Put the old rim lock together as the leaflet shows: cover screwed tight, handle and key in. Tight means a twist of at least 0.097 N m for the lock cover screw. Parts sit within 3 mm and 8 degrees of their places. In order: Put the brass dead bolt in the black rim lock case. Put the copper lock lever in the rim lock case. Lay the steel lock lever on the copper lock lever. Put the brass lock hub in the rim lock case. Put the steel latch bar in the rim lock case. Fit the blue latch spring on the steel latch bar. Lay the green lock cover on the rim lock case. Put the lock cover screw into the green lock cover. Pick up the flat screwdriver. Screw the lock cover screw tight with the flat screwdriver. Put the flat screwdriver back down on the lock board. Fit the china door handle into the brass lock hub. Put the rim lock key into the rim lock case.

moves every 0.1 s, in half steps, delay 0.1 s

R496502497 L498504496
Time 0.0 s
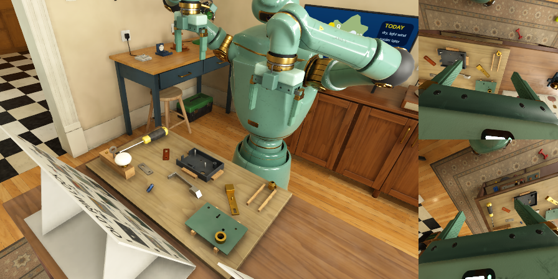C534 R486563473499600501572501430110e462527536 L545580398501600499572499431110e610547399

L496502497 B501500500
B503501501
R498502496 B506501502
B510502503
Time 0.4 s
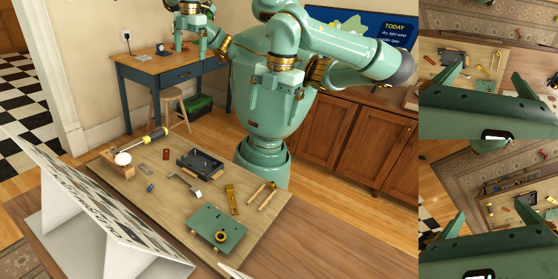C534 R485563471500600501572501431110e462527534 L544580397501600499572499431110e610547398

B513502505
B515503506
B517504506
B519504506
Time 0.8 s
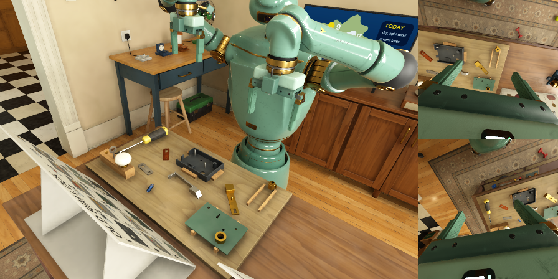C534 R483563465500600501573501432110e459527529 L543580392501600499573499432110e609547395

B522504508
B523504508
B524504508
B524505509
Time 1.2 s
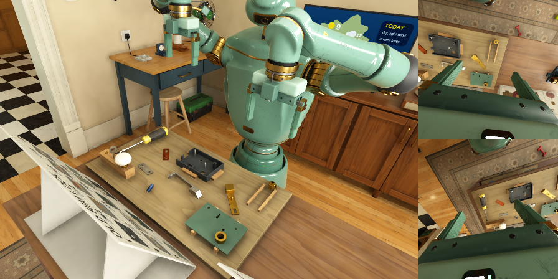C534 R479563453500600501575501433110e453527516 L541580381501600499575499434110e606547385

B524505509
B524505508
B523504508
B522504507
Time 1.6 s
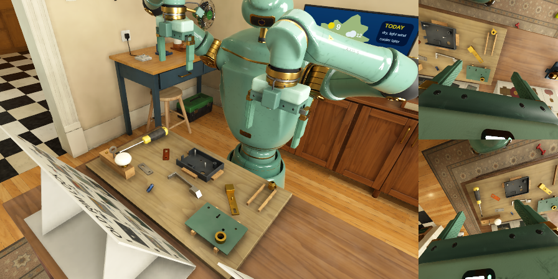C534 R476563443500600501576501435110e449527506 L539580373501600499577499436110e605547379

B520504507
B518503506
B515503505
B512503504
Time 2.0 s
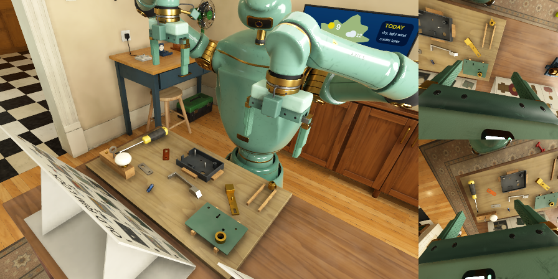C534 R473563433500600501578501437110e444527494 L538580364501600499578499437110e603547371

B510502504
B507501503
hold
hold
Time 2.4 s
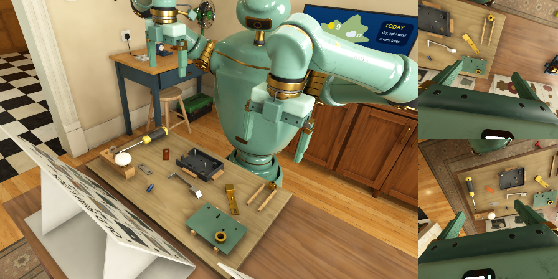C534 R472563429500600501578501438110e443527490 L537580361501600500579499438110e603547368

hold
hold
hold
hold
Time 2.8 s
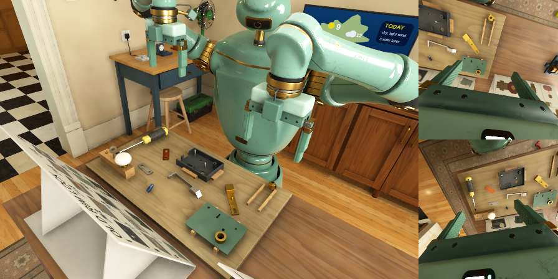C534 R472563430500600501578501438110e443527490 L537580361501600499579499438110e603547368

hold
R497500499 L499502498
R499488498e506476524 L499490498e529460521
R500470500498500501500e511456526 L497470499e530430531
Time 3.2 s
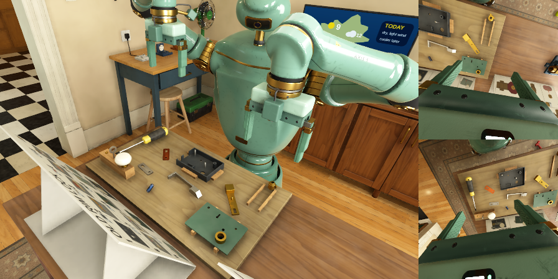C534 R472562430500600501578501437110e443526491 L538579361501600500579499438110e603545369

R503458501e517444527 L498456501498500501500e531418536
R500458500500500500500e518444525 L499458498e529424532
R496468493e514450522 L494468494e526436527
R494482489502500499500e509462520 L493482490e523452522
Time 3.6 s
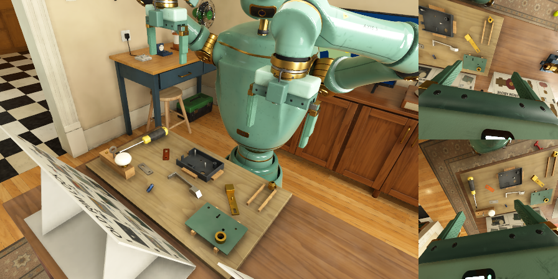C534 R472553430499600500578501437110e446517492 L538570362501600499578499438110e603531374

R495498491 L494498494502500499500e525472516
hold
hold
hold
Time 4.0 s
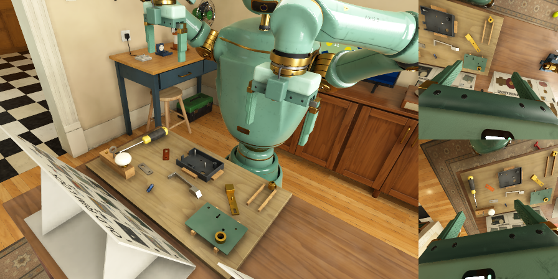C534 R472553430499600501578501437110e446516492 L537569361501600500578499438110e603529375

hold
R494508501500510500500 L496508500500510500500
R483520502500524500493 L492520502500522500492
R474536507499540498500 L488532507500536500500
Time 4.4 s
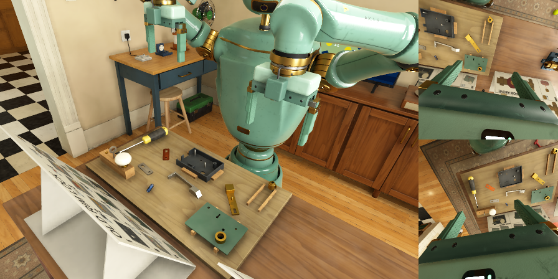C534 R471554431499600501572501431103e445517493 L537571362501600499573499432103e603530374

R467548511499554498494 L483544511500550500491
R458560516499568498500 L479554516500564500500
R455568517499578498493 L478560519502572499492
R452572521502582499500 L479562520503576501500
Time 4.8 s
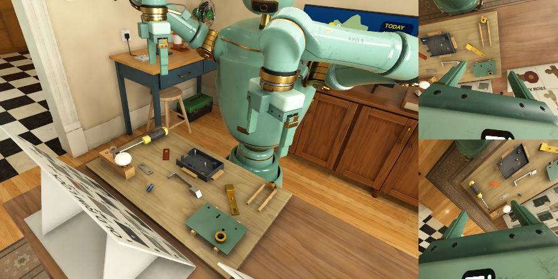C534 R463566435500600500532500405090e437525498 L534582366501600499536499407086e601538370

R452572521502582499493 L479562520503576501492
R453570518500582500500 L479562520500574500500
R453570518500582500494 L479562520500574500492
R454570520499582498500 L478562519501576502500
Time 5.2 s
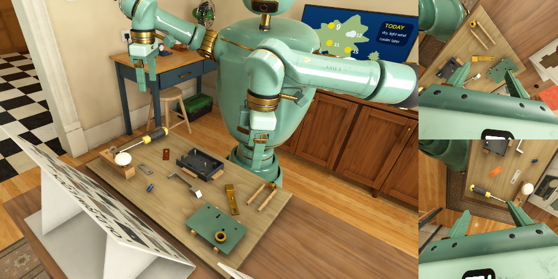C534 R453582440500600501471501404077e430535505 L530595371501600500480500402070e598549367

R454572520499584498493 L478564519503576501492
R453572518500582500500 L479562520502574499500
R453570518500580500495 L479562520500574500493
R458564518500574500500 L479562520501576502500
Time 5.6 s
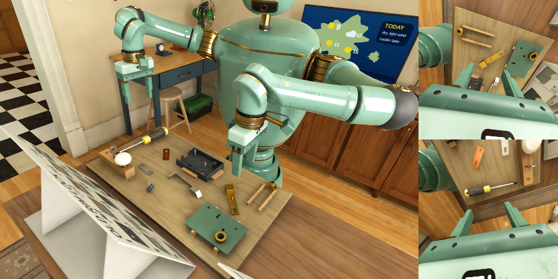C534 R444595444500600501425501434065e426543510 L526606375502600500435501424055e595558366

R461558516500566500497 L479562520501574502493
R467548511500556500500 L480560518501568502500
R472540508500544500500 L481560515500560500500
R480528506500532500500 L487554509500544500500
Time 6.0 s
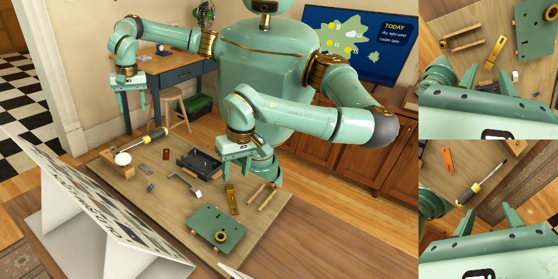C534 R437607448500600501403501475062e424552516 L523619380501600500405501468048e591570366

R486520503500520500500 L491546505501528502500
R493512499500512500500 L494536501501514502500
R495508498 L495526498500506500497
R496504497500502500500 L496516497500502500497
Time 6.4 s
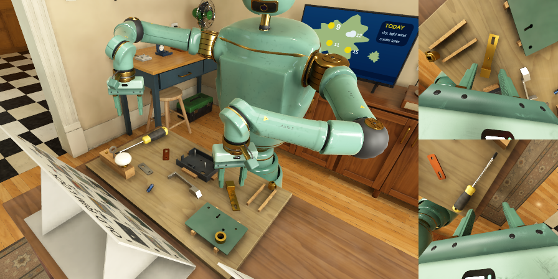C534 R435610450500600500401500489062e423555518 L521628382501600500401501487048e589579367

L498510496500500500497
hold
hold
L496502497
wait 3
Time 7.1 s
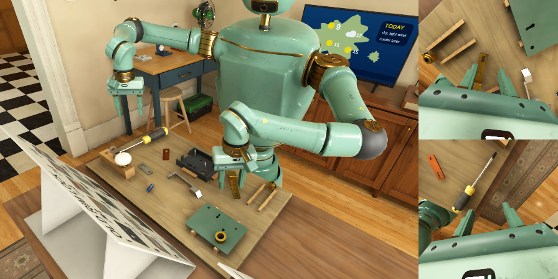C534 R435610450500600500401500490062e423555518 L522629382501600500401501487045e589579367

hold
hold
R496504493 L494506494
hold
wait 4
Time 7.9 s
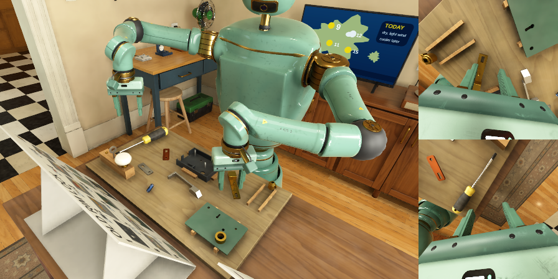C534 R435611449500600500401500490062e423555517 L521629381501600500401501487045e589579367

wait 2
L496494497
L496484500
L501472518
L505468538500502500500
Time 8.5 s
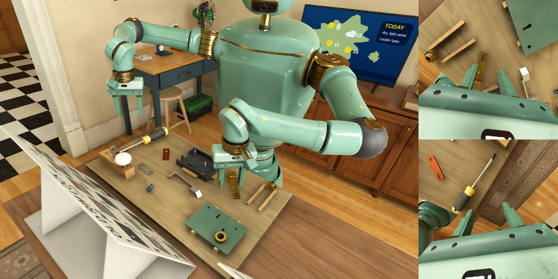C534 R435611449500600500401500490062e423555517 L521625383501600500401501487045e589577367

L508482553500504500500e507476496
L510502556500506500500
L507520542
L502528524502502499500
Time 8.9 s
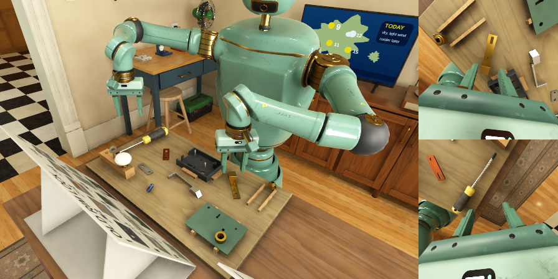C534 R435611449500600500401500490062e423555517 L524624394501600499400500490045e588576367

L497526511
L497520504
L497514499
hold
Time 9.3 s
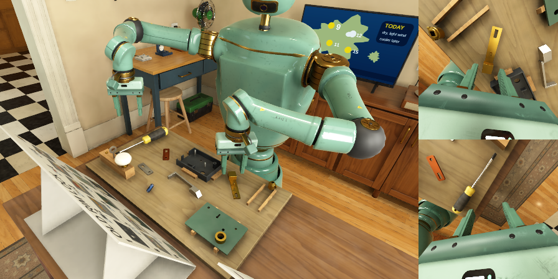C534 R435611449500600500401500490062e423555517 L524628396501600500400501490045e588579367

hold
L496504497
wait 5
L499514498500500500491
L499526498498500501487
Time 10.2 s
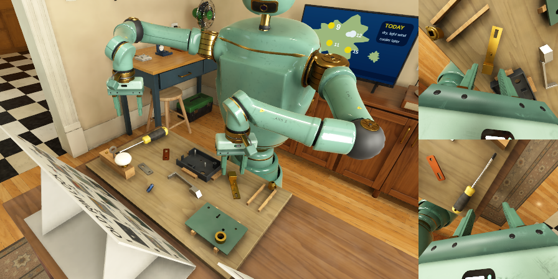C534 R435611449500600500401500490062e423555517 L524628396501600500400501490045e588579367

L497528499
L497524499
L496522497
L498520496
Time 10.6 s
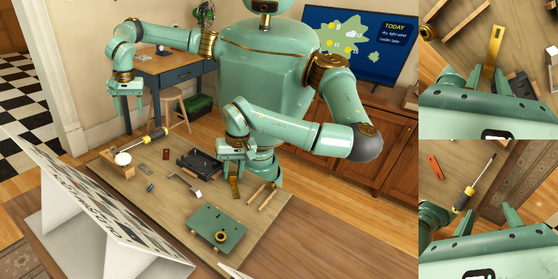C534 R435611449500600500401500490062e423555517 L524634397501600499400500491032e589583368

hold
hold
hold
L496508497500502500468
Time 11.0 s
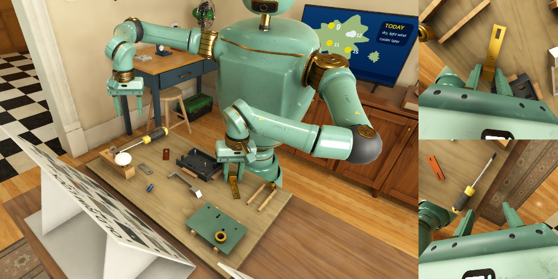C534 R435611449500600500401500490062e423555517 L524635397500600499400500490032e589583368

hold
hold
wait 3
L498496496
L497482499
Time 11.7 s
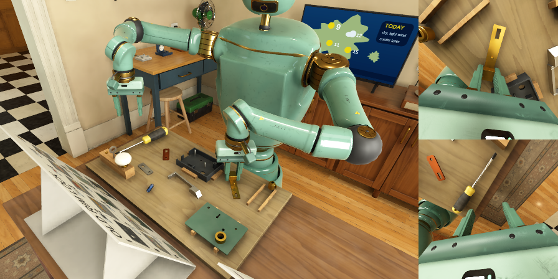C534 R435611449500600500401500490062e423555517 L524635397500600499400500491023e589583368

L496458500500498500500
L487444505500492500500
L455456522500472500500
L422476542502452499500
